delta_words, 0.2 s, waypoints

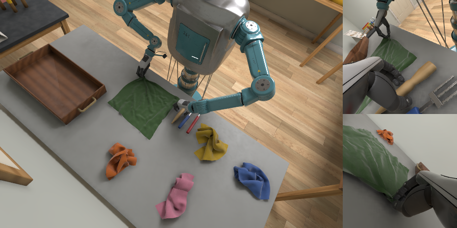R -74 968 805, -13 98 -17, -58 -21 -78, 0, tips 16 43 122, 21 56 124, 5 57 123. L 179 972 552, 0 100 1, 80 0 -60, 38, tips 15 -21 124, 21 -73 125, 4 -74 126. Base. Camera 1792, 10 87 48, 99 -12 0

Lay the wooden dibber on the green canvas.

R open 1t501505498i500495498m500499500 L right 0 tipaway 0 close 1t500498500i500502500m500503499 B500500500
